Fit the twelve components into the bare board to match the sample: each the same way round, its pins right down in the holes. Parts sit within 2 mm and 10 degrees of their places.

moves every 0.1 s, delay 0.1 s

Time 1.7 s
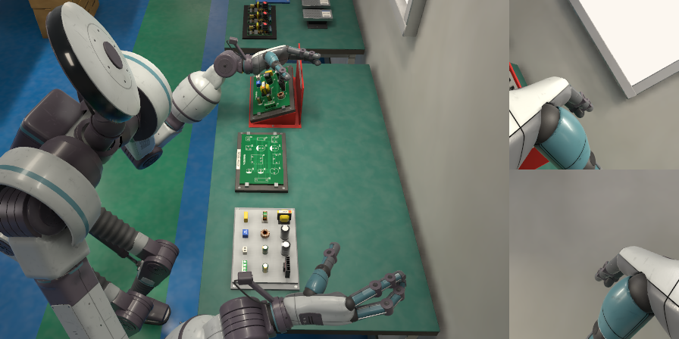C546 R557692372568494573569471434119t521486652i530630654m506630655e430794352 L541717569571492430429501429119t521513652i530370654m506370654e403800559

hold
B498502502
B493506506
B485513513
B477519519
B471525525
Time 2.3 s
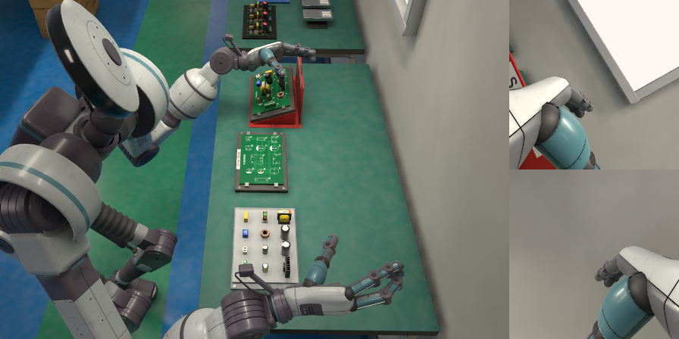C546 R556693384565494576572472436119t521486652i530630654m506630655e429794359 L534717580573492432432501427119t521513652i530370654m506370654e396800566

B466529529
B461532532
B459534534
B458535536
B459534535
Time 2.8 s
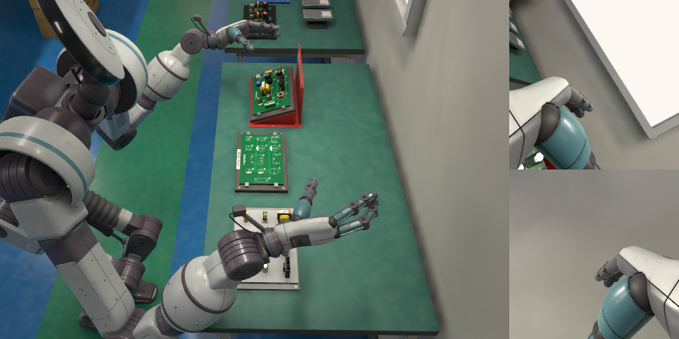C546 R549692427556494583578471445119t521486652i530630654m506630655e426794388 L504717619580492441441501419119t521513652i530370654m506370654e369800589

B461532533
B464529530
B469526527
B475521522
B482515515
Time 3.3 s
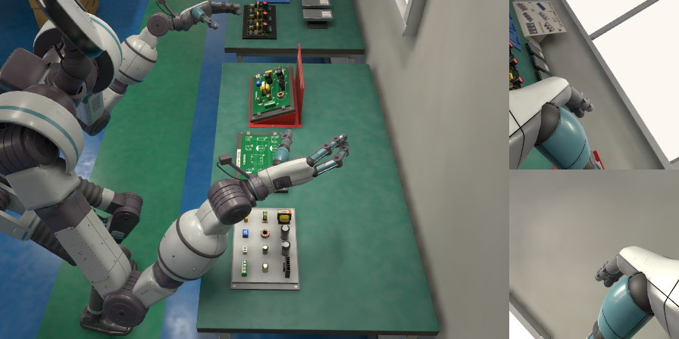C546 R539692464547494588584471453119t521486652i530630654m506630655e421794412 L473717651586492450450501414119t521513652i530370654m506370654e343800606

B490509509
hold
hold
hold
hold
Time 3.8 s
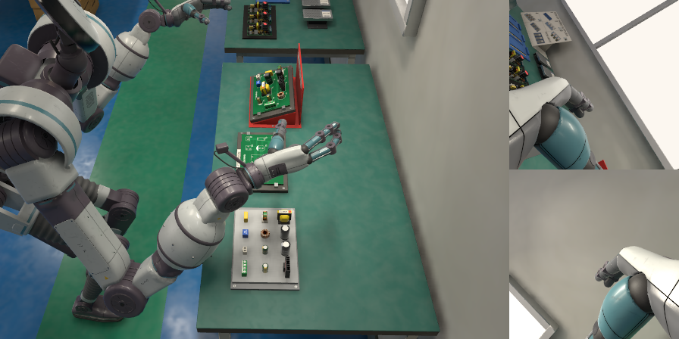C546 R538692469546494589585472455119t521486652i530630654m506630655e420794415 L470717654587492451451501413119t521513652i530370654m506370654e339800608

hold
hold
hold
hold
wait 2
R500501500
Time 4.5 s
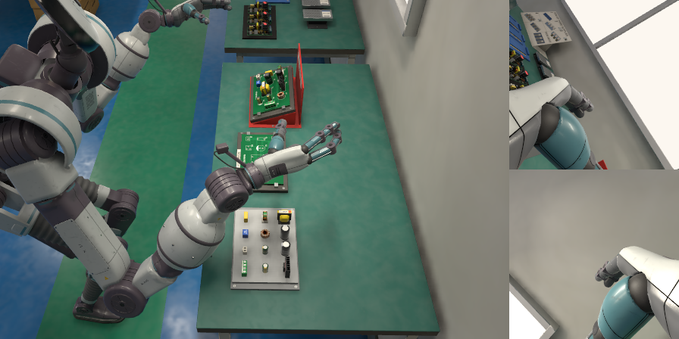C546 R537692469546494589585471455119t521486652i530630654m506630655e420794415 L469717654587492451451501413119t521513652i530370654m506370654e339800608

Re497498500 L500501500e499498498
Le498496496
Re494495500 Le498495495
Re493494499 Le498494494
Re492493499 Le498493493
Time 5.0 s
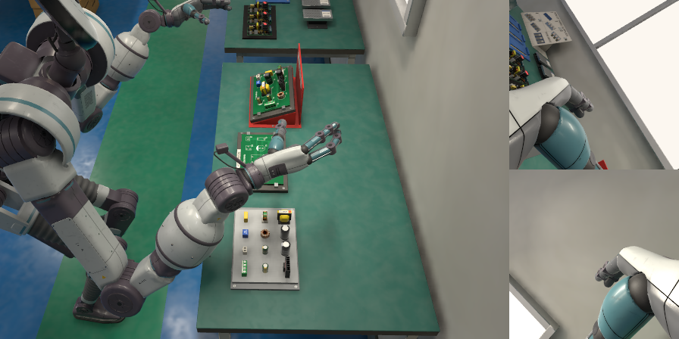C546 R537692469546494589584471455119t521486652i530630654m506630655e418792415 L469717655587492451451501413119t521513652i530370654m506370654e338798606

Re490492499 Le497492492
Re489491499 Le497490491
Re488489499 L500501500e496489490
Re487489499 Le496488490
R500501500e487488498 Le496487489
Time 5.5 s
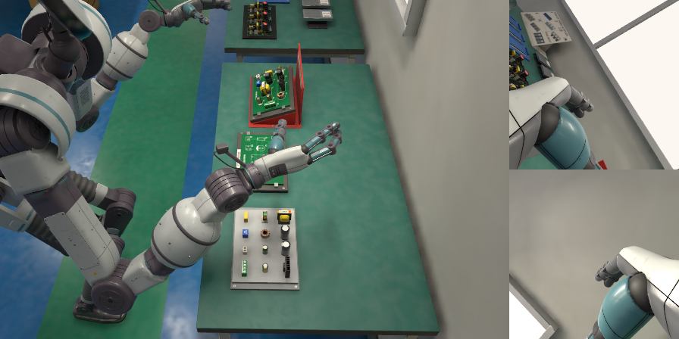C546 R537692469546494589584471455119t521486652i530630654m506630655e412787415 L469717654587492451451501413119t521513652i530370654m506370654e337793601

Re486486497 Le496486489
Re486485497 L500501500e496485488
Re486484497 Le497484488
R500501500e486483496 Le497484488
Re486482496 Le497484488
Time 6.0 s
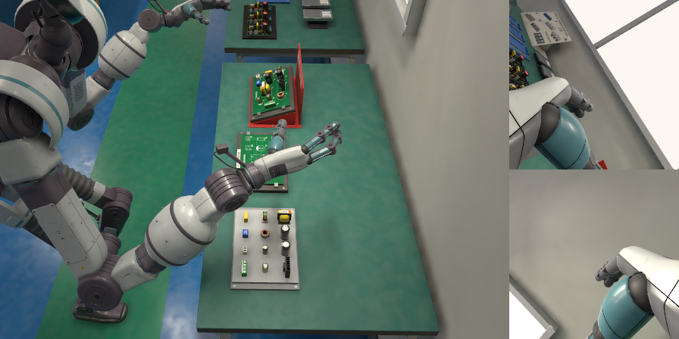C546 R537693469546494589584471455119t521486652i530630654m506630655e405779413 L469717654587492451451501413119t521513652i530370654m506370654e335785595

Re486482495 Le497483488
R500501501e487481494 Le497483488
Re487480494 Le497483489
Re488480494 L500501500e498482489
Re488478493 Le498482489
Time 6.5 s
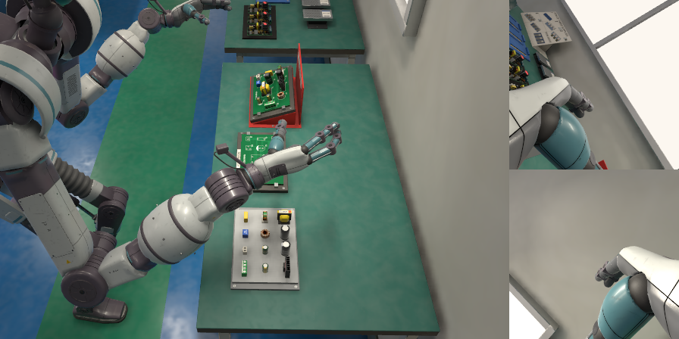C546 R537693469546494589584471455119t521486652i530630654m506630655e398769410 L469717654587492451451501413119t521513652i530370654m506370654e334776589

Re488477491 Le499482488
Re488476490 Le500482488
Re489475490 L499501500e500481488
Re490473488 Le500481488
Re491471486 L500500500e501481489
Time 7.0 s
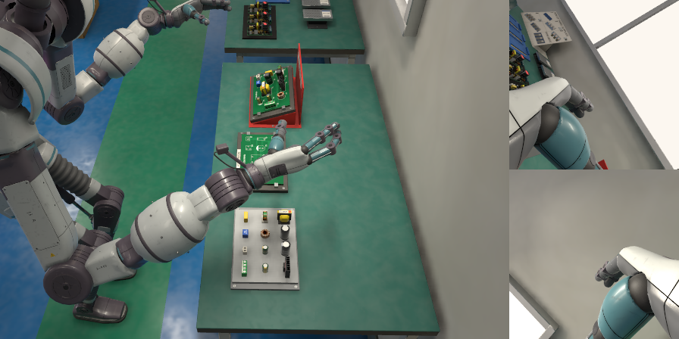C546 R537693469546494589584471455119t521486652i530630654m506630655e392756405 L469718655587492451451501413119t521513652i530370654m506370654e334766582

R500501501e491470485 Le502481490
Re492468483 Le502481489
Re494465482 Le503480489
Re496461478 Le504480489
R500500500e498457475 Le504480489
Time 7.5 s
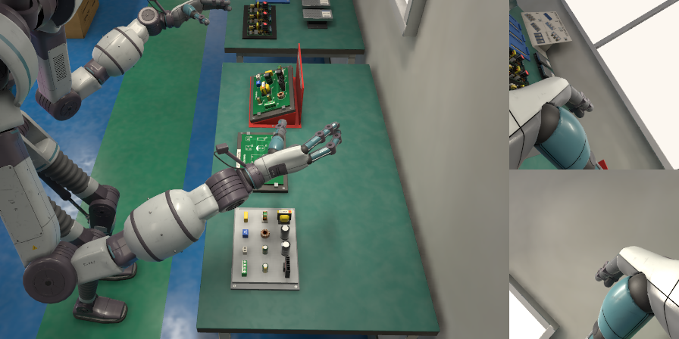C546 R537693469546494589584471454119t521486652i530630654m506630655e389738396 L469717655587492451451501413119t521513652i530370654m506370654e336756576

R500500500e500454474 Le504480490
Re502459478 L500499500e503483492
R500500501e503467483 Le502487494
R500501501e502475488 Le501490496
R500497500e502479492 Le502491497
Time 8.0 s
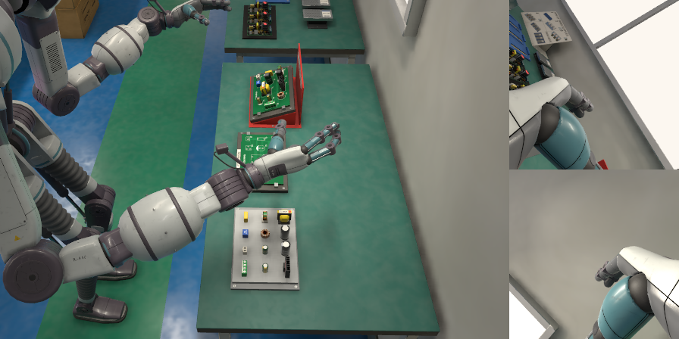C546 R537693469546494589584471454119t521486652i530630654m506630655e390719385 L469717654587492451451501413119t521513652i530370654m506370654e337748572

R500498500500499500500e502482494 Le502492498
R500499500e502487496 L500498500
Re501490497
R500497500
R500498500
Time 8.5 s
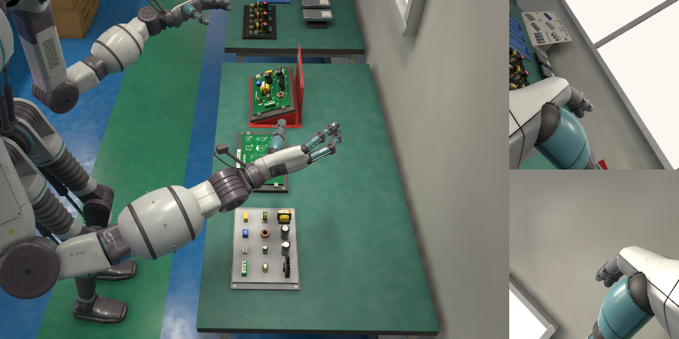C546 R537692469545494589584471455119t521486652i530630654m506630655e390712383 L469717654587492451451501413119t521513652i530370654m506370654e338745571

hold
hold
hold
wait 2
Ri498500500m500490500
Ri496500500m500463493
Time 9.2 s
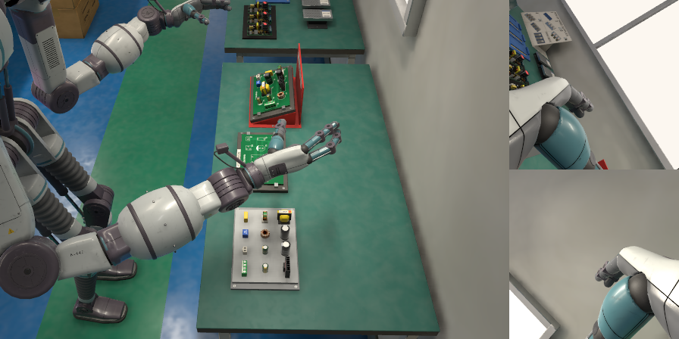C546 R537692469545494589585472455119t521486652i530630654m506629655e390712383 L469717654587492451451501413119t521513652i530370654m506370654e338745571

Ri493500499m501435468
Ri493500499m502438449
Rm503462447
Rm502487468
hold
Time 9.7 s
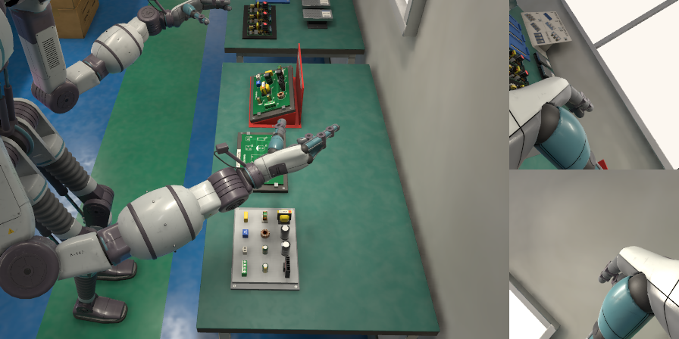C546 R537692469545494589585471455086t521486652i521629653m508555597e390712383 L469717654587492451451501413119t521513652i530370654m506370654e338745571

Rm500499496
hold
Rt500501500i500493502m500500499 Lt500499500i500501500m500501500
R500500500499500500500t500504501i500489502 L500501498500501501500t500496501i500504501m500504500e495499504
R499501499497500500500t500507502i500486502 L500503496500502502500t500493501i500507501m500508500e488497510
R497502497494500499500t500510501i500488500 L501506492501504504500t500490501i500509501m500510500e478494519
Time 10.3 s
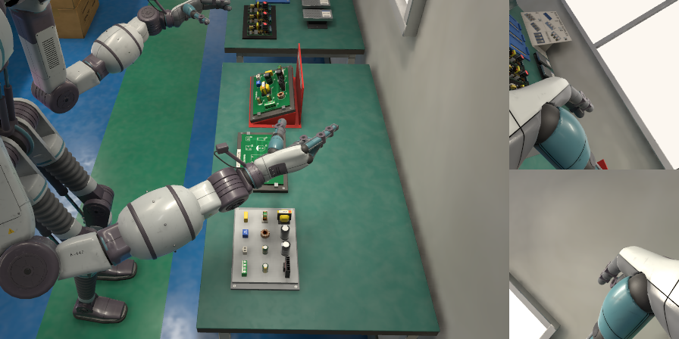C546 R537693469545495589585471455079t522488652i521621655m508554593e390712383 L469717654587493451451501413118t522511652i530373654m506372654e336745573

R495503494491500498500t500511501i500489500 L501509488501506506500t500489500i500511500m500511500e469491528
R493505492487500498500t500511500i500490500 L501514484501508509500t500489500i500511500m500511500e460486540
R491507491484500497500t500509499i500489500 L501518479501510511500t500489500i500510500m500511500e457479551
R490507491482499497500t500510500i500489500 L502519476501512512500t500489500i500510500m500511500e466479548
R491508490482498497500t499510500i500489500 L502520475501513513500t500489500i500511500m500512500
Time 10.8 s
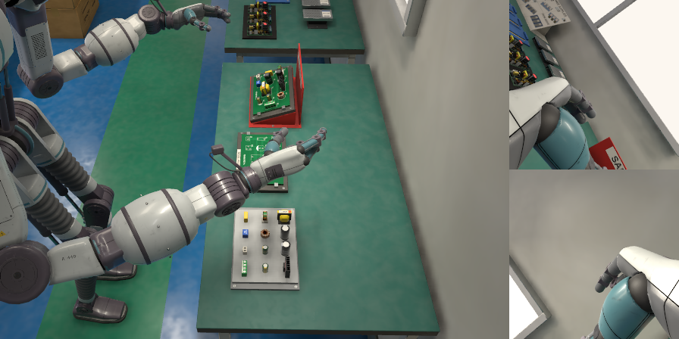C546 R534696465546512588583459463054t522505653i521603655m508554593e387706375 L470725645579506439439494421085t522495653i530390655m506389654e317737593

R492510490482498497500t500511500i501489500 L503522474502513514500t500489500i500510500m500512500
R492508490482497497500t500510500i501489500 L504521474502512514500t500489500i500510500m500512500
R491508491481497497500t500510500i501488500 L504521474502512514500t500490500i500511500m500511500
R490508490481497497500t500510500i500495500 L504520474502513513500t500491500i500511500m500511500
R490509491482496498500t500510500i500495500 L503521474502513514500t500491500i500512500m500511500
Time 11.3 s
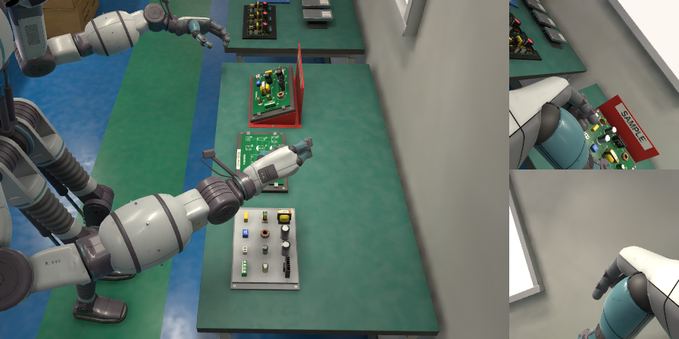C546 R529702460544538581581444482030t521519654i523586655m508554593e386693363 L471737630560525424426479436052t522479653i530406655m506407654e315730609

R491508491482495497500t500510500 L503521475502513514500t500491500i500506500m500505500
R491509490482495497500t500501500i500496500 L504521475502512513500t500496500m500501500
R490510491482495497500t501510498i502487497m500500497 L504521476502512513500t500495499i500506499m500503499
R490509491483495497500t500502500i500500499m501500500 L503518479502511511500t500501500i500502500m500501500
R490508492483495497500t500502500i500501500m500500501 L503513483501509509500t500498500i500502500m500503500
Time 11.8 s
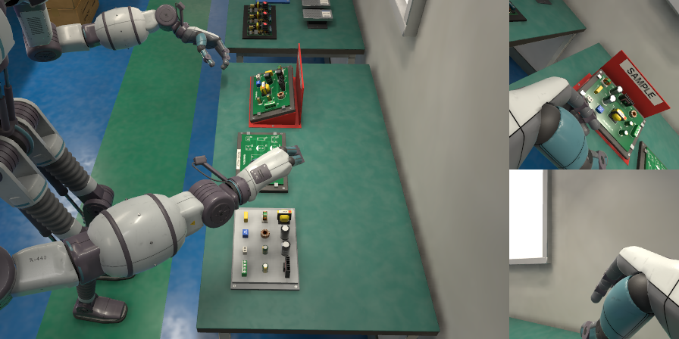C546 R524708455542560568578438507014t522531653i524577654m508554592e388674354 L471749617534538414421462452033t522469653i530417655m506415654e321725622

R490510492483494497500t500508498i500497499m500500499 L502509488501506506500t500494499i500504499m500501500
R491510491483494497500t500501500i500503501m499500500 L502506492501503504500t499500500i500499500m500501500
R491509490483494497500 Lt499500500i500501500
R490510492483493497500 L500500499500501501500t500501501i500497501
R490509492483493496500m500500501 Li500499500
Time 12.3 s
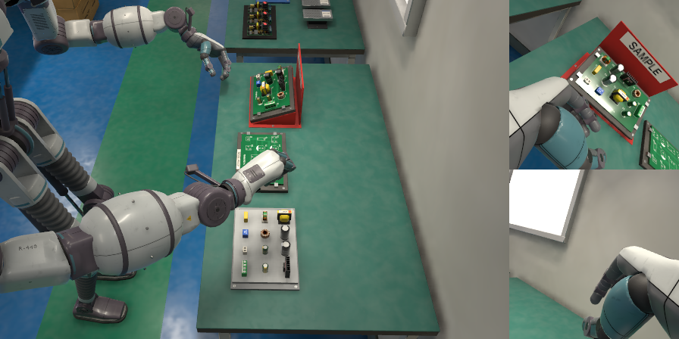C546 R520714449541576551572439534014t522534653i523582654m508554592e392657348 L472753612525541412421456457030t521468653i530418655m506417654e324724626

R490510492483493496500
R489511492484493496500
R490510492484492496500
R490511492484492496500
R490510491484493495500
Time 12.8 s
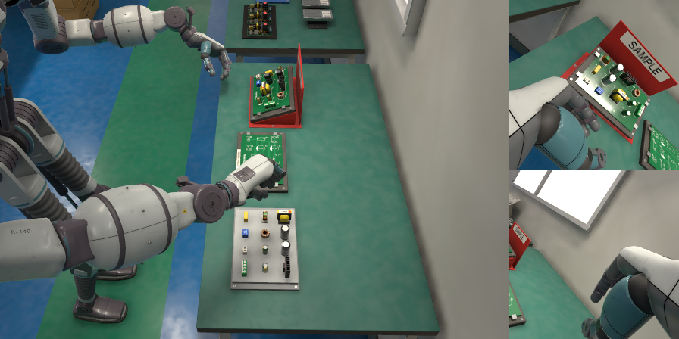C546 R514720443542585532561447560015t522533653i523583655m508554593e394643346 L471753612524541412421456458030t521467653i530417654m506417654e324724626

R489512492484493495500
R489512492484492495500
R490511492484492494500
R490512492484492494500
R489513492485492493500
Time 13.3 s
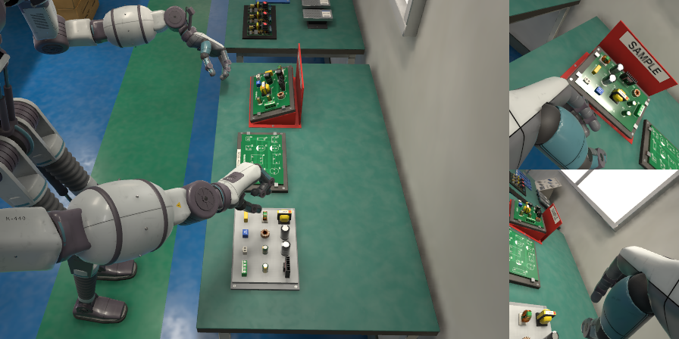C546 R509726438549586513546462580015t522533653i523583655m508554593e395636346 L472753612524541412421456458030t521467653i530417654m506417654e324724626

R490511491485492493500
R489513491485492493500
R490511492485492492500
R489514492486492492500
R490512491487493491500
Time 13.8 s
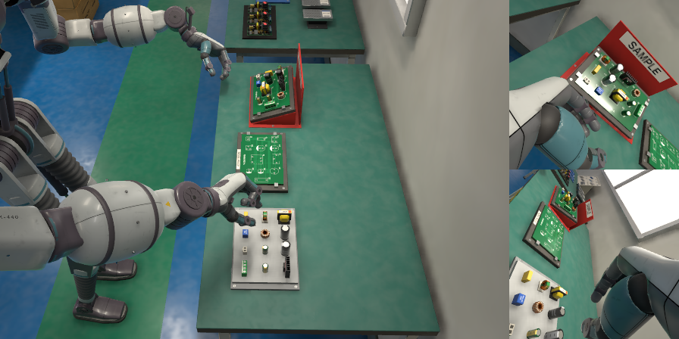C546 R504732433560580498529481594015t522533653i523583655m508554593e392635345 L472753612524541412421456458030t521467653i530417654m506417654e324724626

R491510492489494492500
R492508494491495494500
R495506496493496496500
R497504497495497497500
hold
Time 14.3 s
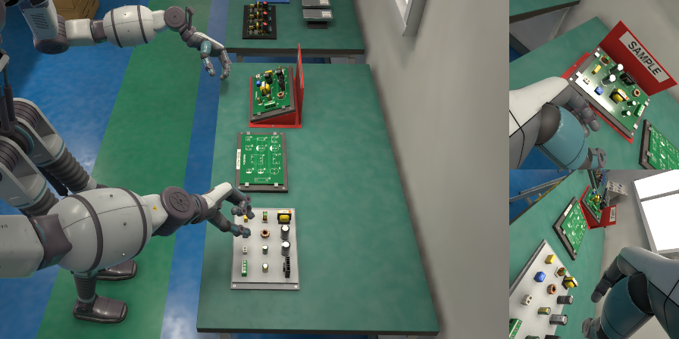C546 R501736429570571491518494598015t522533653i523583655m508554593e388638343 L471753612524541412421456458030t521467653i530417654m506417654e324724626

hold
hold
R500506505500500502500t500497500i499503500
R500511511501499504500
R500518523501496507500i499503500
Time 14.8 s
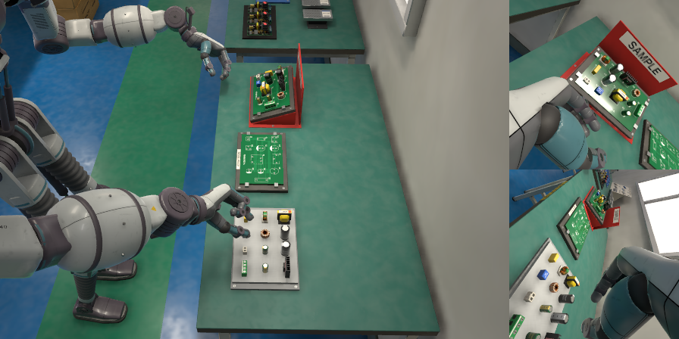C546 R500738430569572491517496598017t522531653i523584655m508554593e391638345 L471753612524541412421456458030t521467653i530417654m506417654e324724626

R500523532501495510500
R500528541501494514500
R500529543501494515500
R501529542501493515500
R499530538501494514500 L500500500
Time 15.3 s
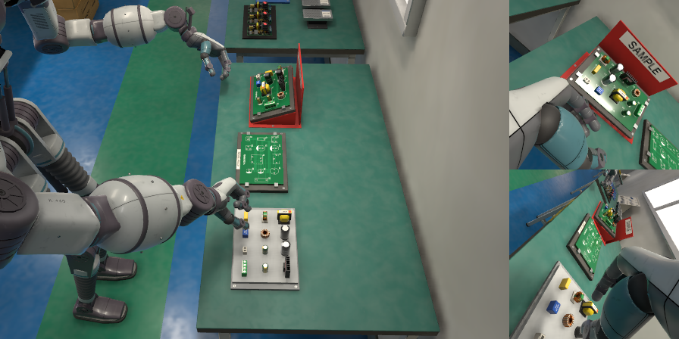C546 R500752449553584499508496600020t522530653i523586655m508554593e420632359 L472753612524541412421456458030t521467653i530417654m506417654e324724626

R500527530500496510500
R500526520500497507500
R499522509
R499517503
R499512500
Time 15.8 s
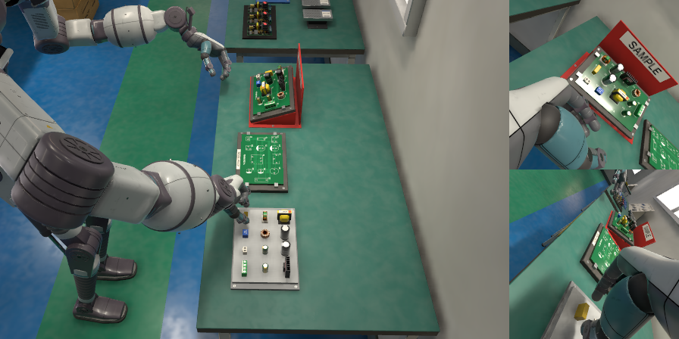C546 R499765461541591503503496600020t522530653i523586655m508554593e433634371 L472753612524541412421456458030t521467653i530417654m506417654e324724626

R500508500500500500500
R500505500
hold
hold
R500500500
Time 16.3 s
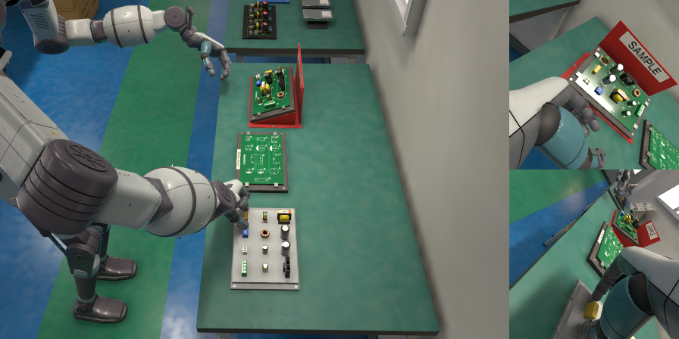C546 R499769461541591503503496600020t522530653i523586655m508554593e433636371 L472753612524541412421456458030t521467653i530417654m506417654e324724626

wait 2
Rt500504500i500497500
Rt500505500i501495500
Rt500505500
Rt500504500i501495500
Rt500504500i500495500
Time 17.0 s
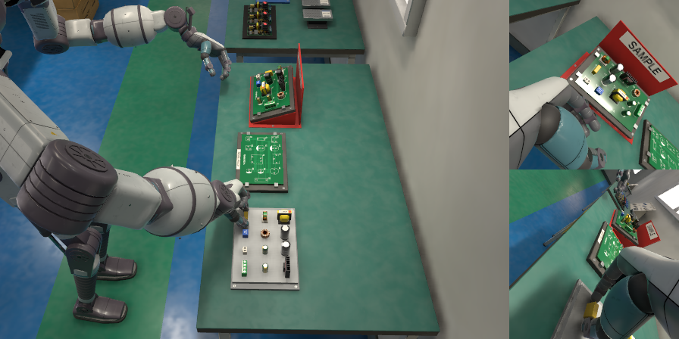C546 R499769461541591503503496600013t522535653i523582655m508554593e433636371 L472753612524541412421456458030t521467653i530417654m506417654e324724626

hold
Rt499500500i500499500
Rt500504499i500496499m500500498
Rt500507498i501493498m500499496
Rt501508498
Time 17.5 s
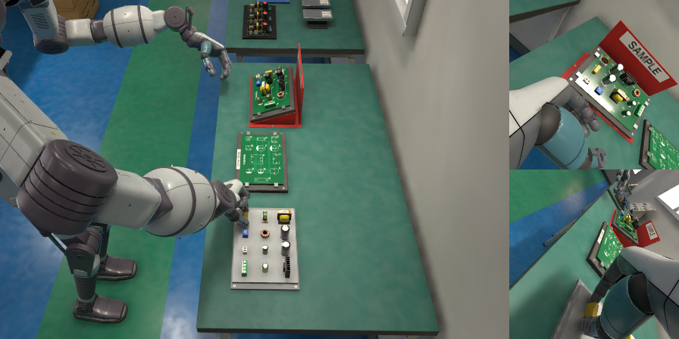C546 R499768461541591503503496600010t521536653i523579655m508554592e433636371 L472753612524541412421456458030t521467653i530417654m506417654e324724626

R500498500t501509498i501491498m500500496
R500493500t501508498m500500496
R500486501m500500496
R500481502500501500500m500500496
R501482507500504500500
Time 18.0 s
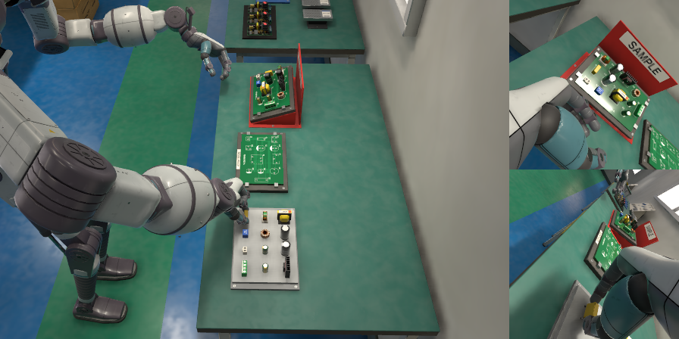C546 R499764461541591503503496600009t521537653i523578655m508554586e433632371 L472753612524541412421456458030t521467653i530417654m506417654e324724626

R502485515500507501500m500500496
R503491524500511501500
R505495531500515500500m500500496
R505500535500518499500
R506499536500519499500e497547507
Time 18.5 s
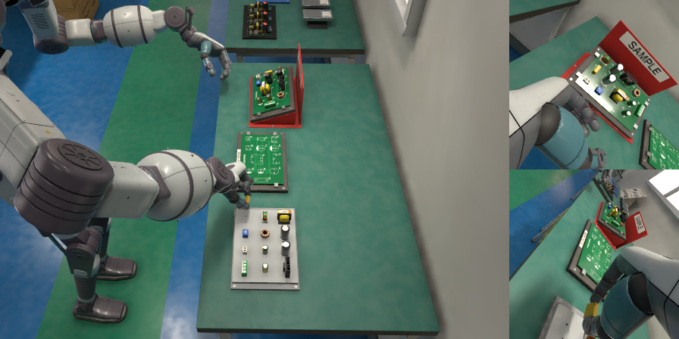C546 R501759472540592495522496597009t521537653i523578655m509554581e432642371 L472753612524541412421456458030t521467653i530417654m506417654e324724626

R506499536500520499500m500502499e503543514
R506498538501520498500e508539521
R505501538500520499500e512538526
R507499538500519498500e515534531
R506500538500519499500e517531536
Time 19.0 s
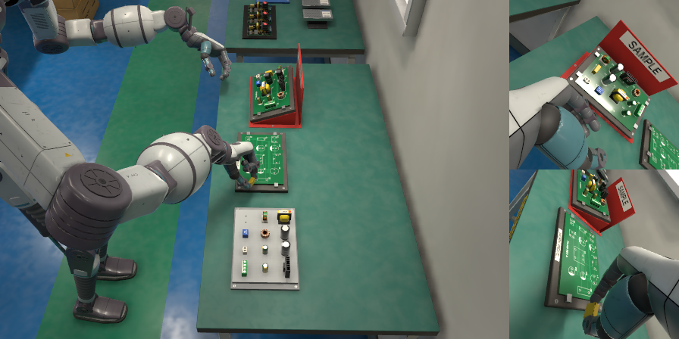C546 R504759490535592481555496584010t521537653i523578655m509556579e438661383 L472753612524541412421456458030t521467653i530417654m506417654e324724626

R506500538500520499500e518529540
R507500538500520499500e519526544
R506501538499519498500e519525547
R507500538499519498500e518523550
R507500538499519499500e516522552
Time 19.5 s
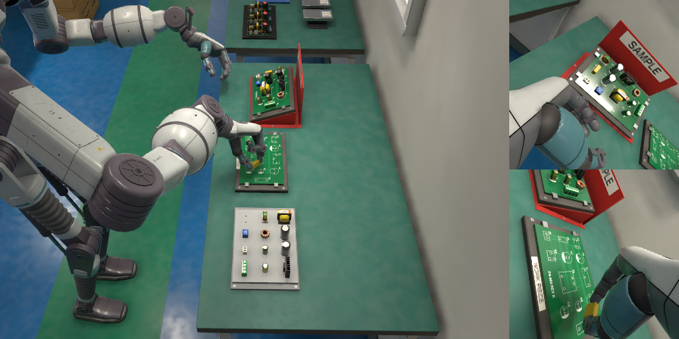C546 R506759509527591470580496560010t521537653i523578655m509556579e447674406 L472753612524541412421456458030t521467653i530417654m506417654e324724626

R507500538500520499500e514520554 L500500500
R506500537499520499500
R507500537499519499500
R507500538499519500500e507515559
R507500537499519500500e506512559
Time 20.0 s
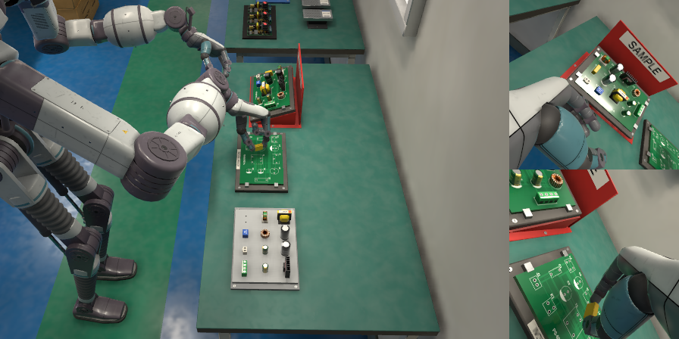C546 R509759528515591462596496528010t521537653i523578655m509556579e452684434 L472753612524541412421456458030t521467653i530417654m506417654e324724626

R506500536499519499500e503510559
R505504531499517499500e500510552
R505505525500513499500e498508543
R503509517500508499500
R502510509500504499500
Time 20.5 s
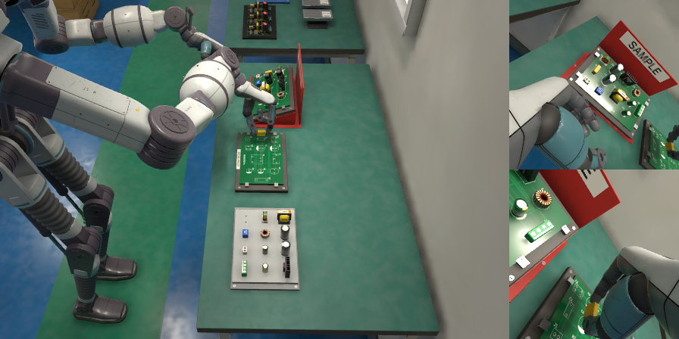C546 R511761544503591459600497499010t521537653i523578655m509556579e452688458 L472753612524541412421456458030t521467653i530417654m506417654e324724626

R501507503500502499500
R500505500
hold
hold
hold
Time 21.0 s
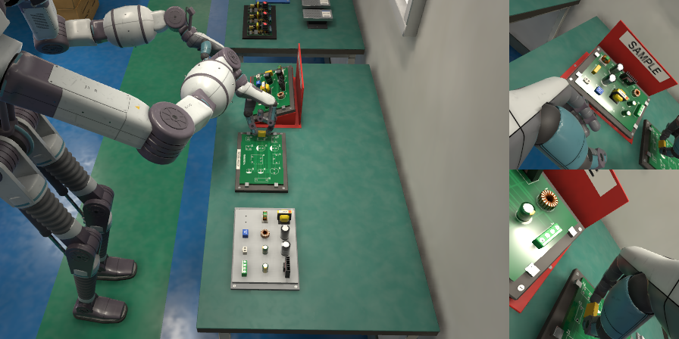C546 R512764545503591459600496497010t521537653i523578655m509556579e451689460 L472753612524541412421456458030t521467653i530417654m506417654e324724626

R500501500
R499503501
R499504501
R499503501500499499500
R499502500
R499503500
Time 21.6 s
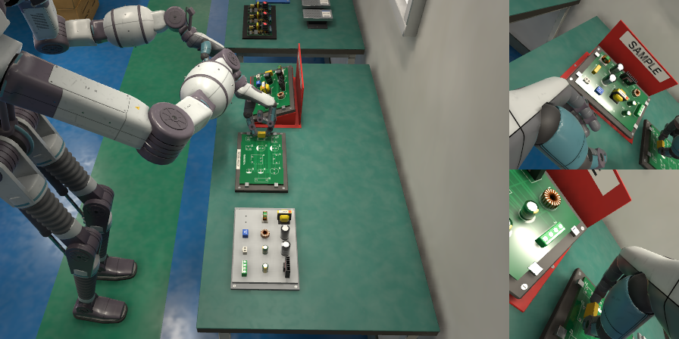C546 R512765546504591459600495497010t521537653i523578655m509556579e451690460 L472753612524541412421456458030t521467653i530417654m506417654e324724626

R499503500
R500503500
R500503500
R500503500
R500503500
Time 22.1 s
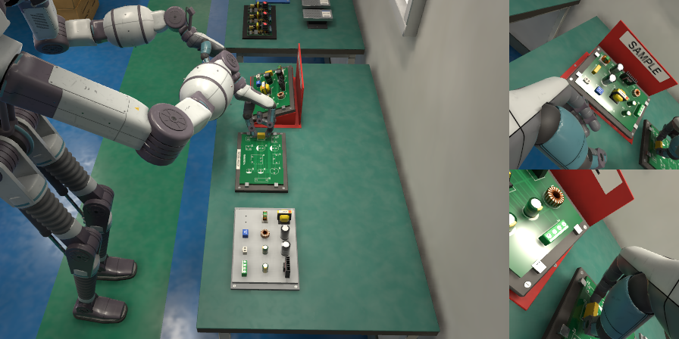C546 R511767545504591459600495497010t521537653i523578655m509556579e450691461 L472753612524541412421456458030t521467653i530417654m506417654e324724626

R500503500
hold
R500501500
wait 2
Rt501504499i501496499
Rt500499500i500499500
Ri500501500
Rt500499500
Rt500499500i500501500
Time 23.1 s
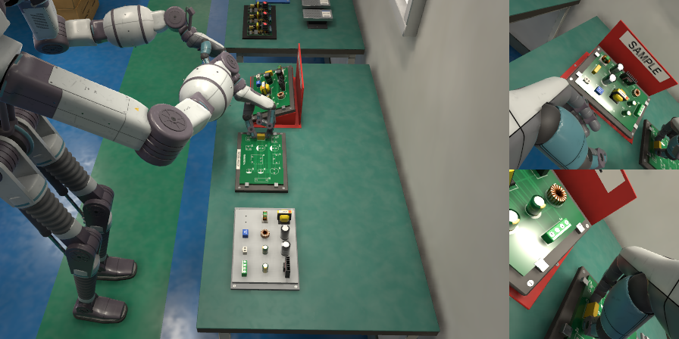C546 R511768545504591459600495497012t521536653i523581655m509556579e450691461 L472753612524541412421456458030t521467653i530417654m506417654e324724626

Ri500501500
Rt500494500i499505499m500500501
Rt501490500i499509499m500501504
Rt501489501i499506500m500498508
Rt502491500m500500507
R500498500m500500507
R500494500t502495501
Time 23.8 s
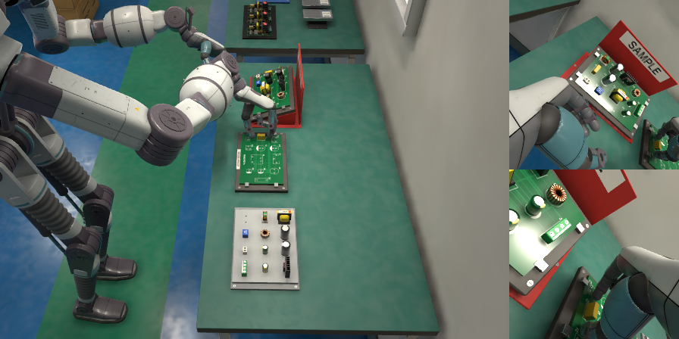C546 R511768545504591459600495497025t521526653i522588655m509555586e450691461 L472753612524541412421456458030t521467653i530417654m506417654e324724626

R501488499t501499501
R501483498499499500500t499504501m500500502e506490494
R500483493499496500500t499506500e507488488
R499487487498493500500m500500502
R499493479497489500500m500499502
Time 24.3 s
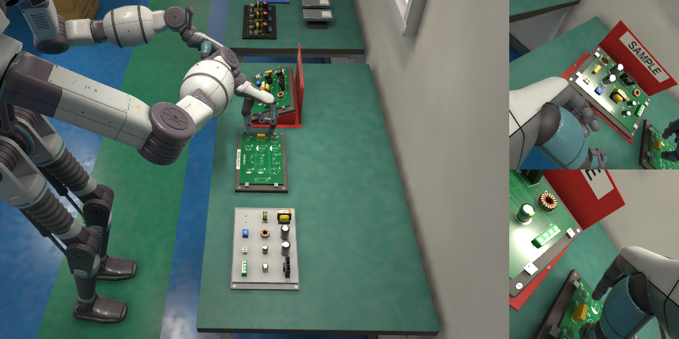C546 R511761543506591458600494502024t521527654i522588655m509556590e453687455 L472753612524541412421456458030t521467653i530417654m506417654e324724626

R499498472497485500500
R499500468496483500500e503487455
R499500466496482500500e502484454
R499500466496482500500m500500501e499484453
R499501466496482499500e497485453
